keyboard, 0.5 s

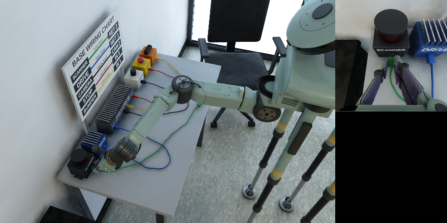R -289 1042 632, -57 80 20, 32 0 95, 16. Base. Camera 1093, 0 74 67, 100 0 0

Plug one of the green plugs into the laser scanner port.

> a9 w3 x16
